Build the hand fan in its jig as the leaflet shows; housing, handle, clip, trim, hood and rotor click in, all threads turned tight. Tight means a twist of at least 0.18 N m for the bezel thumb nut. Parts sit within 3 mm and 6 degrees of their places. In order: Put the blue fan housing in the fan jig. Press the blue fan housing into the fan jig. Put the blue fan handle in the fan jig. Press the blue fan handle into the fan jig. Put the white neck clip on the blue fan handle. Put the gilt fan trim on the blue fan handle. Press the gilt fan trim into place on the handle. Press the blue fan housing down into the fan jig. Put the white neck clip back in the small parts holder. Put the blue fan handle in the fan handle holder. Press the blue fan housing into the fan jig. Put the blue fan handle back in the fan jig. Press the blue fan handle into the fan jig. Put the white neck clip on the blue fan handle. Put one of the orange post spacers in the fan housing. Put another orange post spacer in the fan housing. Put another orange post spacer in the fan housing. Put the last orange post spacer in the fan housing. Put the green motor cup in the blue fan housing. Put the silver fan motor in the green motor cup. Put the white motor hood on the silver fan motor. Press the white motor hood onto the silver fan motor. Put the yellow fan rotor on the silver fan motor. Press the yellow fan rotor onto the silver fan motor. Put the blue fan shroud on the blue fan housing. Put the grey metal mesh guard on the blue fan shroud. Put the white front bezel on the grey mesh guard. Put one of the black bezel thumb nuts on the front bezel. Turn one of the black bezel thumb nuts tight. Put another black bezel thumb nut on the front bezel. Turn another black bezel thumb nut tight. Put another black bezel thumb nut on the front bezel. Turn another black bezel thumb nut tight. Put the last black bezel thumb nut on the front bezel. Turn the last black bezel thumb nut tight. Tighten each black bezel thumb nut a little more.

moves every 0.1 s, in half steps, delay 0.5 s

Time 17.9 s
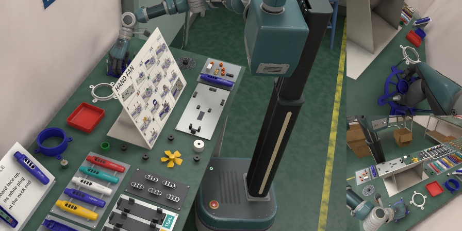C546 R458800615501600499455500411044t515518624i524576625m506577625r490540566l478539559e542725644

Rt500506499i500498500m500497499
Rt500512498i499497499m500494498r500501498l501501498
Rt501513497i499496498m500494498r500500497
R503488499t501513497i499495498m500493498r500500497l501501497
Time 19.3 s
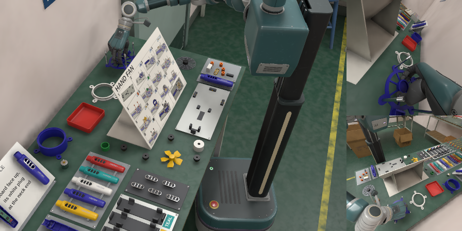C546 R458784615501600499454500411033t515522624i524568625m506572626r490540560l479540554e544717649

R504452458500540500500r499502499
R506454459500540500500
R506454459500542500500
R506452459500542500500e490478498
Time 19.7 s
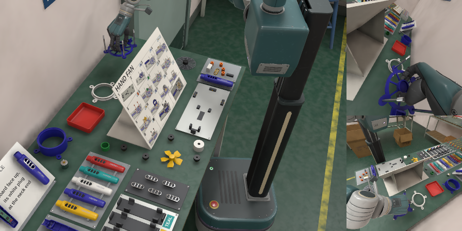C546 R458765610500600499439500421033t515522625i524568625m506572626r490541557l478541552e548708654

R504454458500540500500
R504452458500540500500
R506454459499540497500
R506452461500542500500
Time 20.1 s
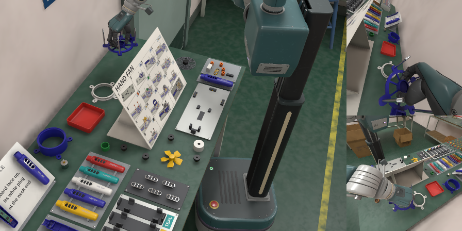C546 R459755602500600500419500441033t515522625i524567625m506572626r490543556l478542551e549704656

R506454459500540500500
R506452459500540500500
R506452459500540500500
R506454459500540500500
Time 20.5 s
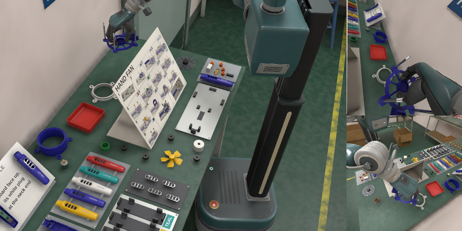C546 R460746594500600500406500466033t516522625i524567625m506572626r490543556l478542551e546701655

R506454459500540500500
R506454459501540498500
R504452458501540498500e449472446
R504454458500540500500
